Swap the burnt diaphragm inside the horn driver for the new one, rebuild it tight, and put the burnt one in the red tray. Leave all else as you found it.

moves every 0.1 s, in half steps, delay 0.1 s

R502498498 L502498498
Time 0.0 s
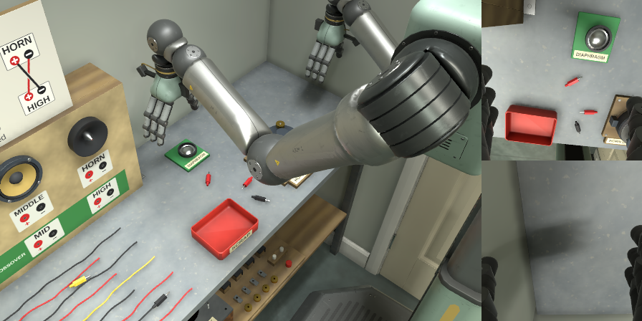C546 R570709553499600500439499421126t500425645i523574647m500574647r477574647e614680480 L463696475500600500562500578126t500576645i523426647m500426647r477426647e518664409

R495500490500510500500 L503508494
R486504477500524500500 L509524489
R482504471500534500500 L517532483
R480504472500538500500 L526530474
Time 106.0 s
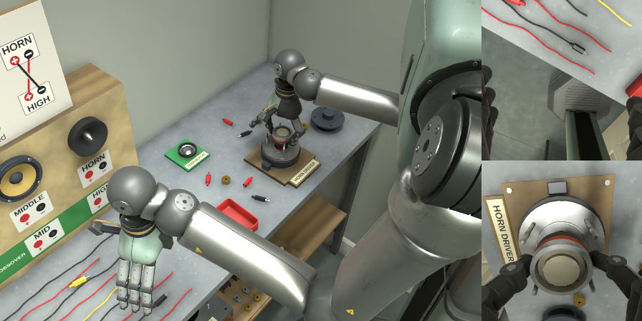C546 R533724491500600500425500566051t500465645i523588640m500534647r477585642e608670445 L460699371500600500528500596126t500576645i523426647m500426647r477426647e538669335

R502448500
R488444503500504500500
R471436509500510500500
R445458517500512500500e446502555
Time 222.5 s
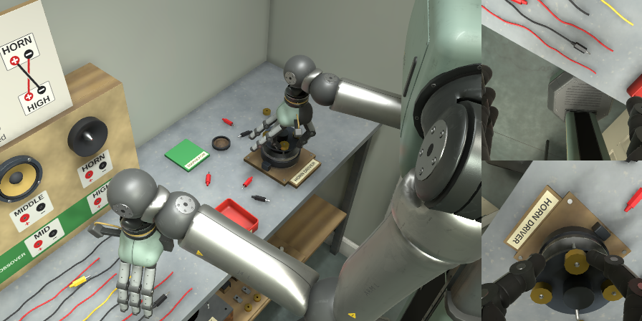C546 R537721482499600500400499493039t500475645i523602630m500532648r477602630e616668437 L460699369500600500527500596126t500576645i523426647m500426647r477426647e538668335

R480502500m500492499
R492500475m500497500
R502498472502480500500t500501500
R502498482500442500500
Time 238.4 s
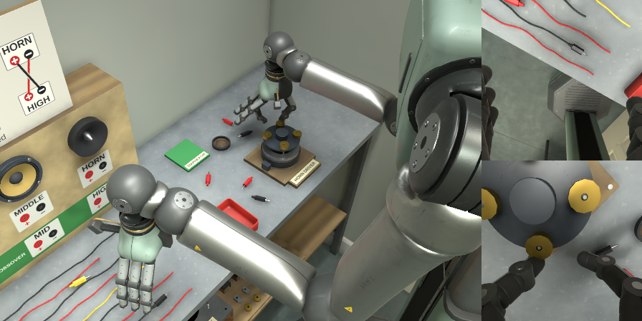C546 R528722503500600500400500493037t500467646i523602629m500522646r477601631e601671447 L460699372500600500528500596126t500576645i523426647m500426647r477426647e538669335

R569496480t500509499
R548498544t500504499
R502502576
R457502562
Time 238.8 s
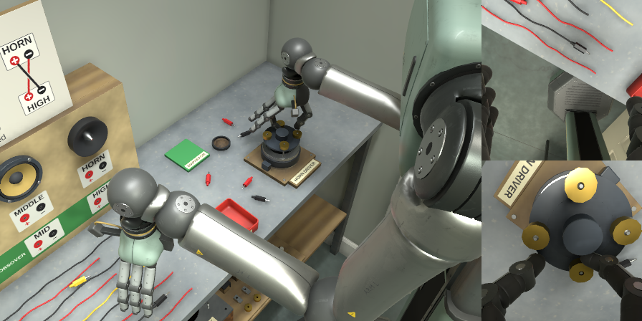C546 R537722499499600500400499492038t500475645i523602629m500531648r477601631e604671441 L460699369500600500527500596126t500576645i523426647m500426647r477426647e538669335

R435502514m500488497
R456498456t500499500m500496499
R499496422m500499500
R546496432t500505500
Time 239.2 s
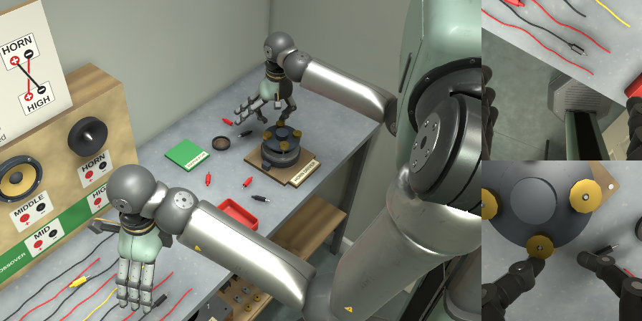C546 R528722505500600500400500493034t500471645i523602629m500522646r477601631e598671448 L460699372500600500528500596126t500576645i523426647m500426647r477426647e538669335

R567496480t500509499m500501500
R548498544t500504500
R506500576
R457500562
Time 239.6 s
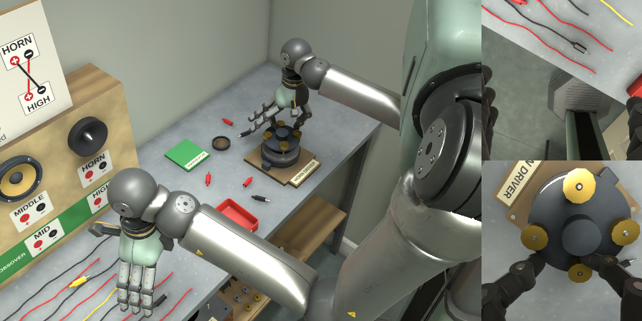C546 R537722499500600500400499492038t500475645i523602629m500530648r477601631e604671441 L460699370500600500527500596126t500576645i523426647m500426647r477426647e538669335

R433502514m500488498
R454498456m500496500
R502496424m500499500e543496488
R550498430t500504499
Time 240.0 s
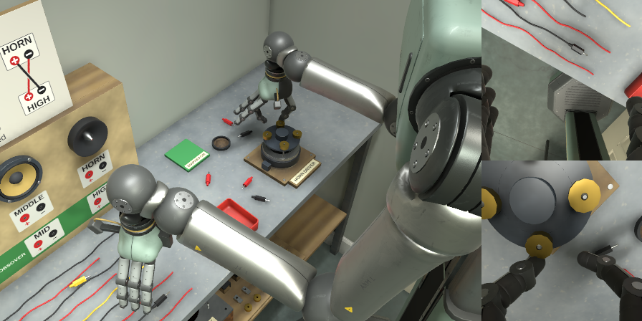C546 R527722505500600501400500493034t500471646i523602629m500523646r477601631e597671448 L460699372500600500528500596126t500576645i523426647m500426647r477426647e538669335

R568496478t500509498
R546498542t500504499
R504502576
R457500564m500493499
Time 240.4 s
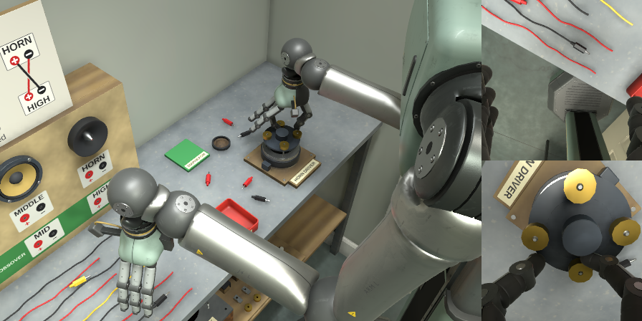C546 R537722499500600500400499492037t500475645i523602629m500530648r477601631e605671442 L460699370500600500527500596126t500576645i523426647m500426647r477426647e538668335

R435502514m500489498
R456498456m500496499
R493496422m500499500
R525498434t500504499
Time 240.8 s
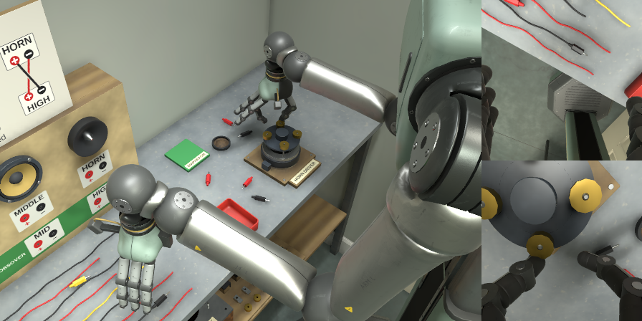C546 R527722505500600501400500493034t500471646i523602629m500523646r477601631e598671449 L460699372500600500528500596126t500576645i523426647m500426647r477426647e538668335

R532496477t500510498
R524498502t500505499
Rt500502500
hold
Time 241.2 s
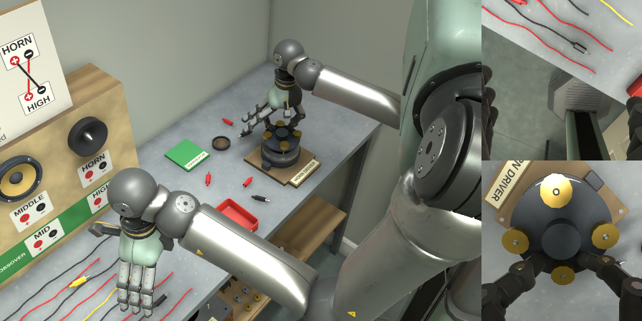C546 R533722497500600500400500493030t500475645i523602629m500523647r477601631e604671444 L460699370500600500527500596126t500576645i523426647m500426647r477426647e538668335

hold
hold
hold
hold
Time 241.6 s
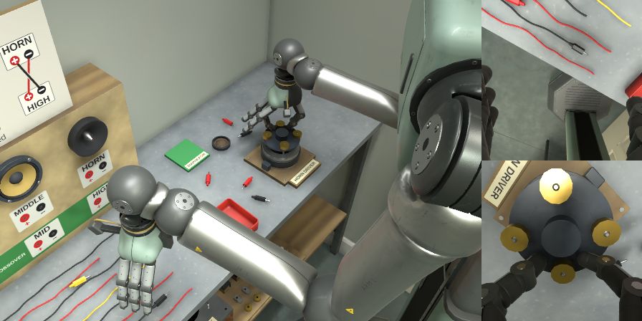C546 R533722498500600500400500493030t500475645i523602629m500523647r477601631e604671444 L460699371500600500528500596126t500576645i523426647m500426647r477426647e538668335

R502498498
hold
hold
R504498498
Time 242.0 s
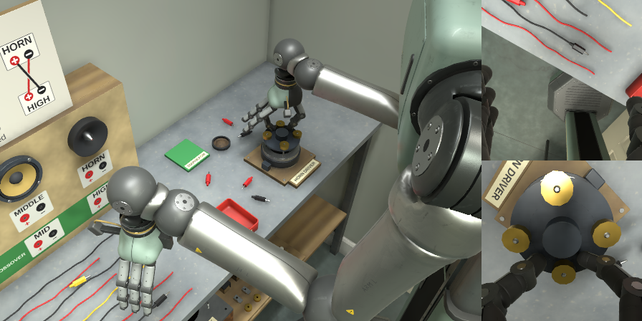C546 R533722497500600500400500493030t500475645i523602629m500523647r477601631e604671444 L460699371500600500528500596126t500576645i523426647m500426647r477426647e538668335

R518498496
R528498502
R519498535
R499498562
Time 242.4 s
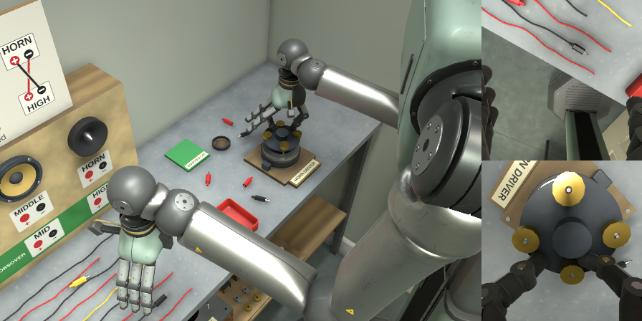C546 R536722497500600500400500493030t500475645i523602629m500523647r477601631e606670442 L460699371500600500528500596126t500576645i523426647m500426647r477426647e538668335

R470500555
R451502514m500491498
R465498465502502500500m500497499
R496498432m500499500
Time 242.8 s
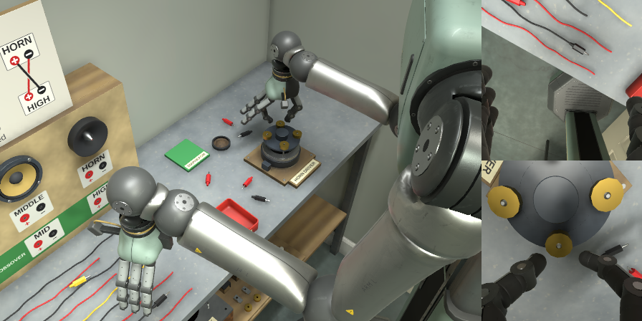C546 R529722505500600500400500493031t500475645i523602629m500523646r477601631e599671448 L460699371500600500528500596126t500576645i523426647m500426647r477426647e538668335

R533498441
R551496482
R537498535
R506500566
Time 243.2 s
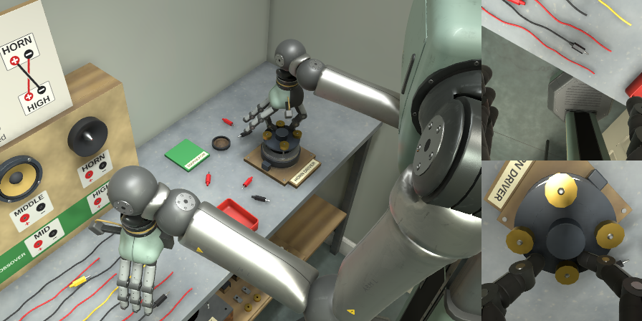C546 R535722497500600501400500494031t500474645i523602629m500523647r477601631e606670443 L460699370500600500528500596126t500576645i523426647m500426647r477426647e538668335

R470500555
R451500516m500491498
R465498465m500497499e500500520
R498498432
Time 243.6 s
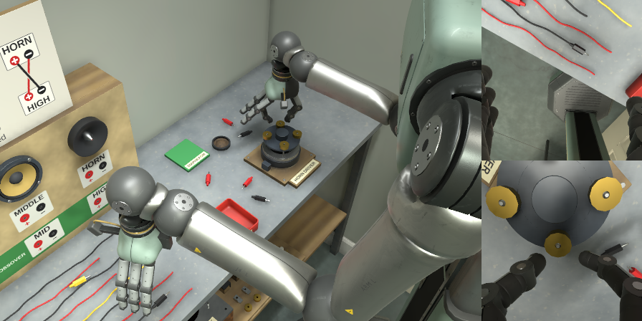C546 R529722505500600500400500494031t500474645i523602629m500523647r477601631e599671448 L460699371500600500528500596126t500576645i523426647m500426647r477426647e538668335

R533498439
R552496480t500506498m500501500
R537498535t500502499
R504500566
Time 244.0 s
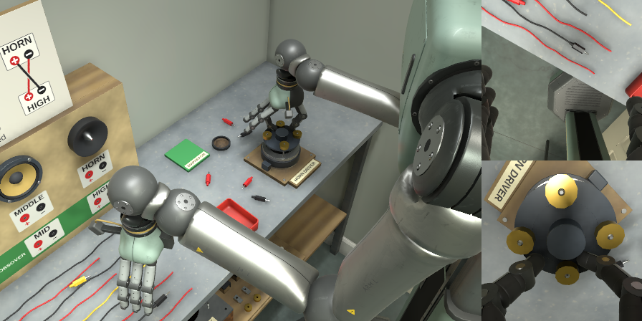C546 R535722497500600501400500494031t500474645i523602629m500523646r477601631e606670444 L460699370500600500528500596126t500576645i523426647m500426647r477426647e538669335

R469500557
R451500518m500491499
R465498463m500497500
R498498430
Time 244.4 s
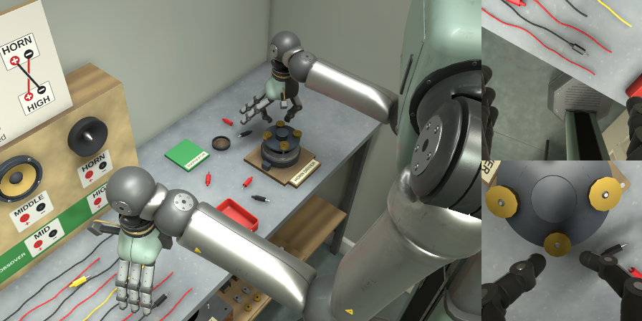C546 R530722506500600500400500494032t500475645i523602629m500525647r477601631e598671448 L460699371500600500528500596126t500576645i523426647m500426647r477426647e538668335

R535498439
R553496482t500506499
R537498535t500503500
R504500568t500501500
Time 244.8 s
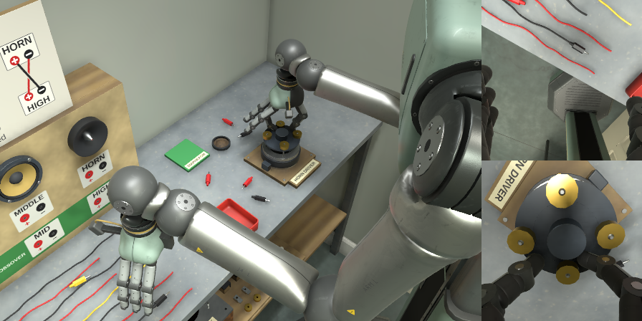C546 R535722497500600501400500494032t500474645i523602629m500524647r477601631e606670443 L460699370500600500527500596126t500576645i523426647m500426647r477426647e538669335

R469500557
R451502516m500491498
R465498463m500497499
R500496432m500499500
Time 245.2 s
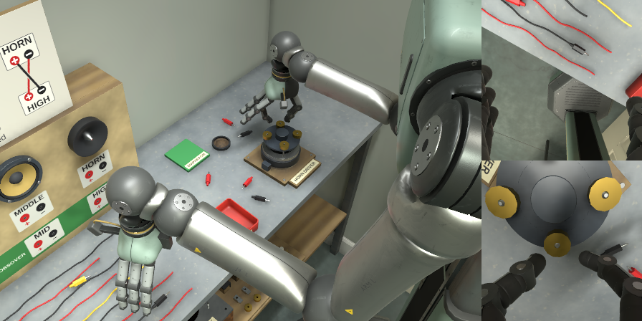C546 R530722506500600500400500494031t500475645i523602629m500524647r477601631e598671448 L460699371500600500528500596126t500576645i523426647m500426647r477426647e538668335

R535498439
R550496478t500506499
R539498535
R506500568t500501500
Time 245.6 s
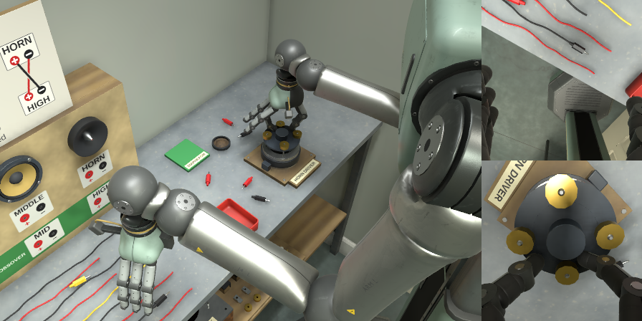C546 R535722497500600501400500494032t500474645i523602629m500523647r477601630e606670443 L460699370500600500528500596126t500576645i523426647m500426647r477426647e538669335

R469500561
R450502522m500491498
R467500465m500497499
R496496432e534498495
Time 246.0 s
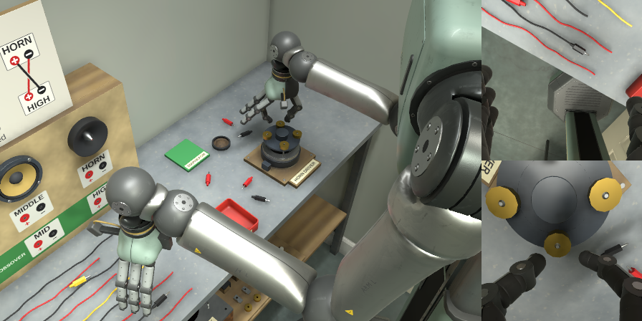C546 R530722506500600500400500494031t500475645i523602629m500524647r477601630e598671448 L460699371500600500528500596126t500576645i523426647m500426647r477426647e538668335

R519496438
R524496480t500507498
R517502515t500503499
R505504530498494500500t500502500
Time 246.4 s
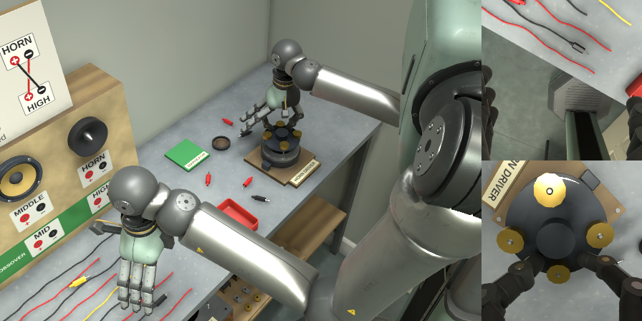C546 R532722497500600501400500494031t500474645i523602629m500523646r477601630e604671446 L460699370500600500527500596126t500576645i523426647m500426647r477426647e538669335

R500502524498462500500t500503499i500500501m500496499r500501499
R503500508500426498500t500501500m500499500
R504498498502412500500t500504500m500496500
R504496498500414500500m500496501r500502498
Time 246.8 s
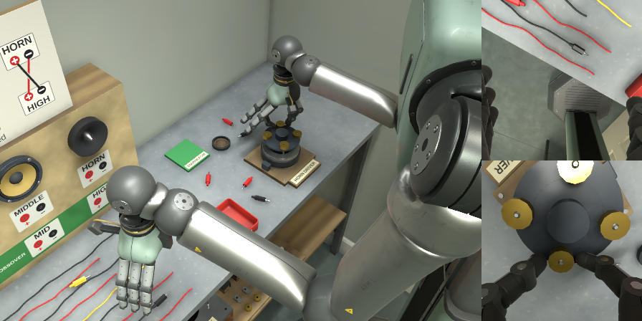C546 R532723501500600500406500466027t500476644i523603629m500521646r477601631e601671444 L460699371500600500528500596126t500576645i523426647m500426647r477426647e538669335

R502496498500448500500t500504500
Rt500504500m500499500
R502500500t500501500m500498499
Rt500511496i500498502m500481492r500501499
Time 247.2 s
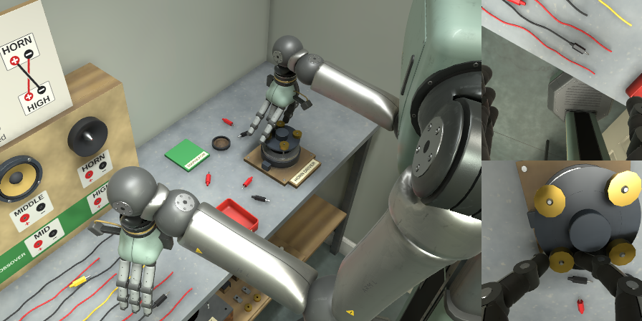C546 R533722501500600500428500431023t500479645i523602630m500519647r477600631e599671441 L460699370500600500528500596126t500576645i523426647m500426647r477426647e538669335

Rt500522490i500495504m500465481r500498502
Rt500529485i500494505m500456472r500495504
Ri500494505m500457473r500493505
R502498500500502500500i500494505r500493505
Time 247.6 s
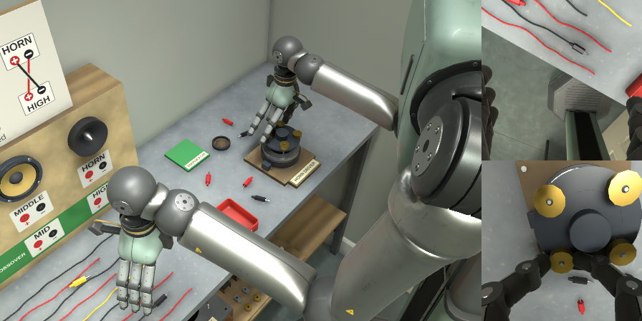C546 R533723501500600500427500431018t500481644i523598633m500517646r477598633e599671441 L460699371500600500528500596126t500576645i523426647m500426647r477426647e538669335

R502498500500520500500i500494505m500458474r500493505
R502498498500548500500i500493505r500493504
R502498498500566500500r500493504
R502498500502572500500t500523490m500465481r500494504
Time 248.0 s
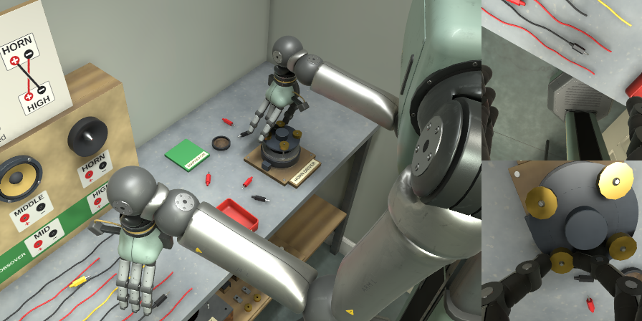C546 R533723501500600500413500451017t500482644i523591639m500516646r477588640e600671443 L460699371500600500528500596126t500576645i523426647m500426647r477426647e538669335

R502498500502572500500t500522490i500497502m500466481r500493504
R502498500500572500500t500525488m500462478
R504498500500572500500t500527486m500459474r500498501
R504498500500572500500r500499500
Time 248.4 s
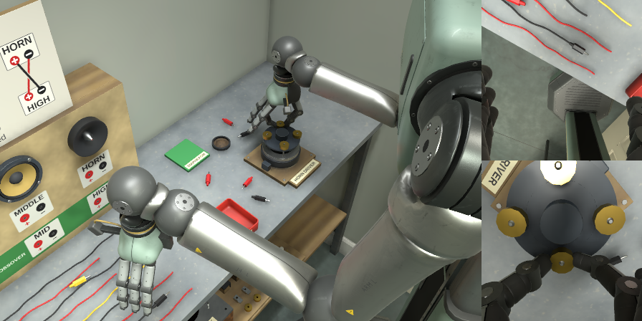C546 R532723501500600500400500496017t500482644i523588641m500517646r477582644e602671446 L460699371500600500528500596126t500576645i523426647m500426647r477426647e538669335

R504498500500564500500e506498524
R504498500500544500500i500501499r500499500
R504498500500530500500r500498501
R504498498500526500500
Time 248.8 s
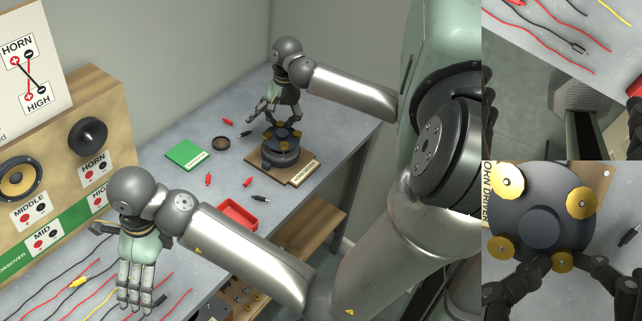C546 R532723501500600500408500539017t500482644i523587641m500517646r477580644e603671449 L460699371500600500527500596126t500576645i523426647m500426647r477426647e538669335

R504498498500524500500i500498501r500497501
R504498500500526500500i500496502
R504498500500520500500
R504498498500510500500i500496502
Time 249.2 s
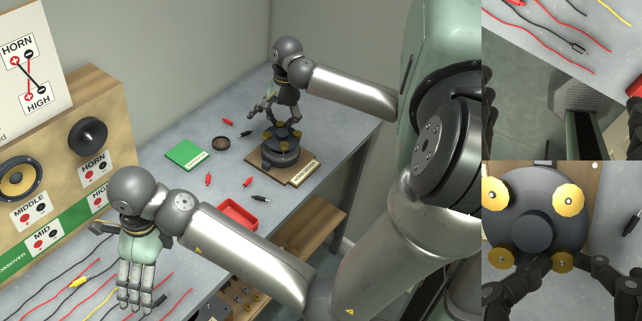C546 R532723501500600500417500556017t500482644i523586641m500517646r477577645e603671451 L460699371500600500528500596126t500576645i523426647m500426647r477426647e538669335

R502498498500496500500i500496502
hold
hold
Ri500497501
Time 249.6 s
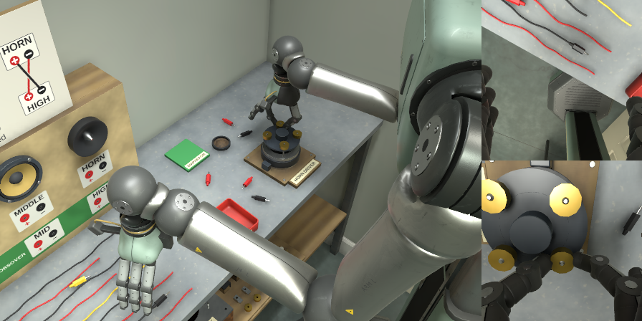C546 R532723501500600500418500557017t500482644i523582644m500517646r477577645e603671450 L460699371500600500528500596126t500576645i523426647m500426647r477426647e538669335

hold
Rt500517493i500499500m500473487
R502496500500500500500t500503499i500502499m500495499
Rt500499500m500500501
R502496498502500500500m500500499
Rt500499499i500501500m500500499
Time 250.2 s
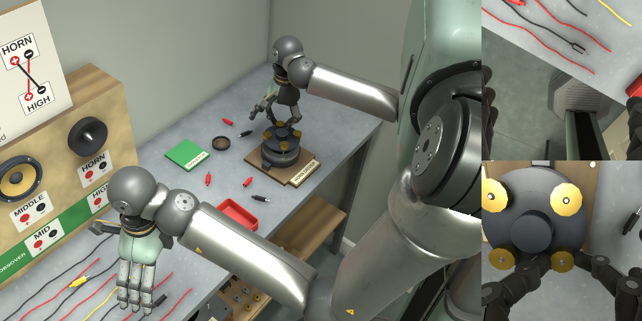C546 R532722501500600500417500556021t500480644i523581644m500519647r477577645e603671451 L460699371500600500528500596126t500576645i523426647m500426647r477426647e538669335

Rt500499500m500500499
R502498500t500497500m500501500
Rt500497500m500501499
Rt500498500
R500498500t500500499
Rt500501500
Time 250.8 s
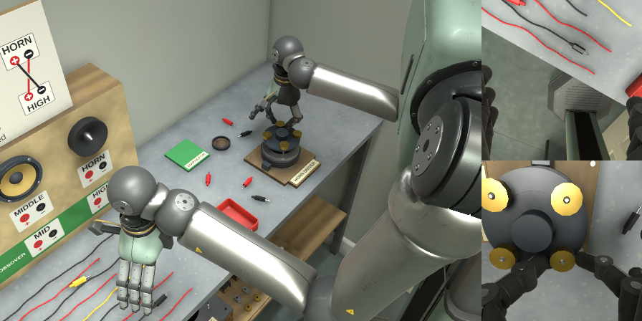C546 R533722501500600501417500556026t500477644i523581644m500521645r477577645e604671451 L460699371500600500528500596126t500576645i523426647m500426647r477426647e538669335

R500500500t500500501i500508495m500502501r500510495
Rt500498501i500513492r500516491
Ri500516490m500502501r500517491
R502496498i500512492m500502500r500514491
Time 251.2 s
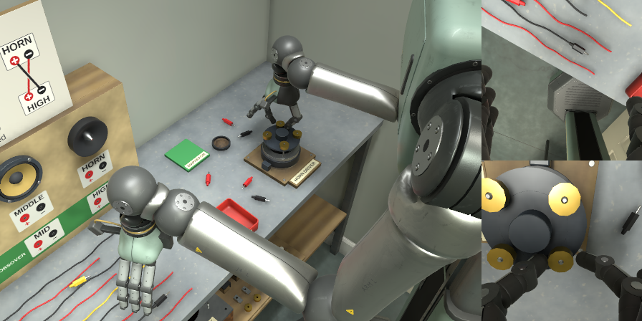C546 R532722501500600501417500556028t500477644i523592637m500522646r477590638e603671451 L460699371500600500528500596126t500576645i523426647m500426647r477426647e538669335

R502482498t500498500i500508493r500510493
R502466498500498500500i500505495m500501500
R504460496500486500500i500504497
R503466494500474500500r500504496
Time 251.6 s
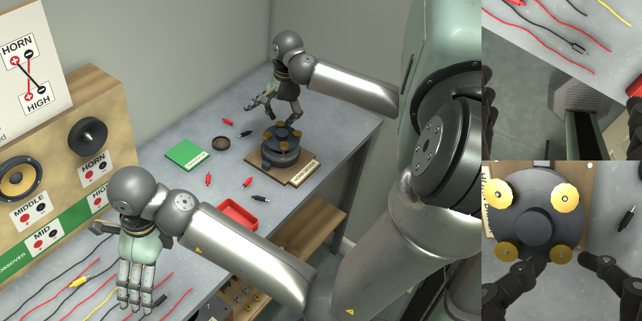C546 R532718501500600501416500554030t500475644i523598634m500523646r477599633e604670453 L460699371500600500528500596126t500576645i523426647m500426647r477426647e538669335

R503472486498468498500r500503497
R504474476498464498500r500503497
R503478470500464500500r500503498
R503480466500464500500i500501499
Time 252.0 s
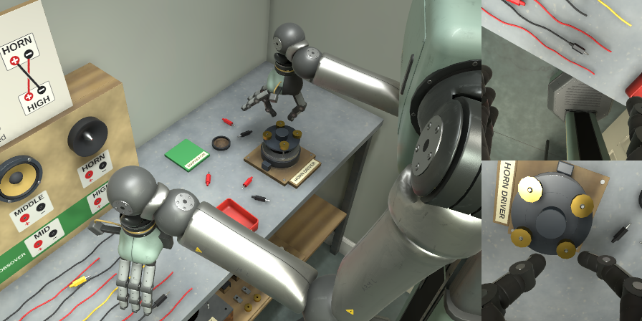C546 R533712498500600500405500531031t500475644i523602630m500524646r477599632e606670454 L460699371500600500528500596126t500576645i523426647m500426647r477426647e538669335

R503484464500464500500r500504497
R505490461500464500500r500502498
R505498461500464500500
R503502462500464500500
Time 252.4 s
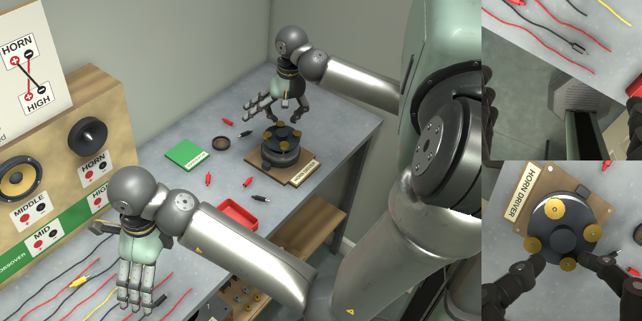C546 R533709490500600501400500504031t500475644i523603629m500524646r477602630e610670452 L460699371500600500528500596126t500576645i523426647m500426647r477426647e538669335

R503510464500466500500r500502498
R503516468498466500500
R504522474498464500500
R503526484500464500500
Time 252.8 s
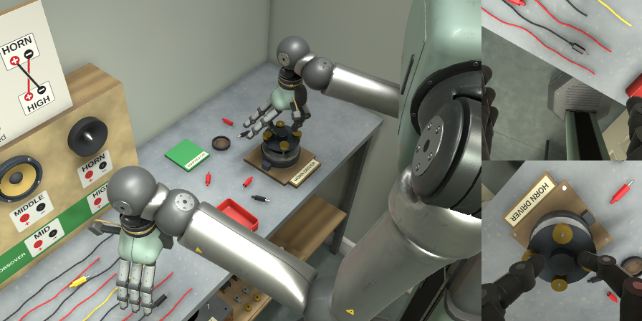C546 R534712483500600500403500478031t500475644i523603629m500524646r477600631e613669447 L460699371500600500528500596126t500576645i523426647m500426647r477426647e538669335

R503528490500464500500
R501526494500468500500
R502530498500478500500
R502536500
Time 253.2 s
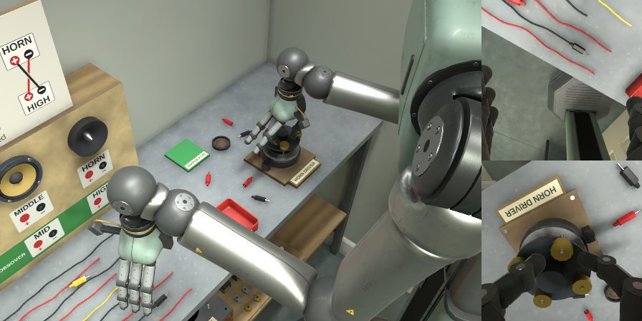C546 R534718481500600500411500454031t500475644i523603629m500524646r477601631e614669443 L460699371500600500528500596126t500576645i523426647m500426647r477426647e538669335

R502526500
hold
R502500498
hold
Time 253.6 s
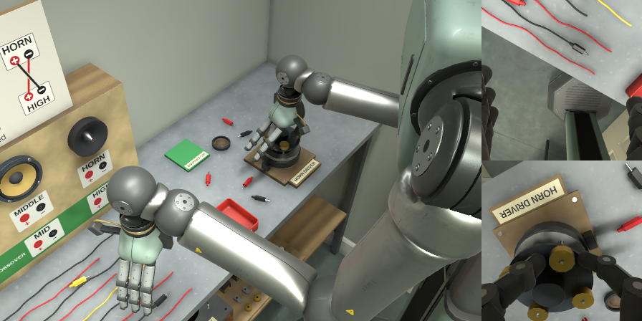C546 R534722481500600500412500452031t500475644i523603629m500524646r477601631e613669441 L460699371500600500528500596126t500576645i523426647m500426647r477426647e538669335

hold
R502498500
Rt500502500m500498500r500502498
Rt500504500m500496500
hold
Rt500504500m500496500
Rt500504501m500496501
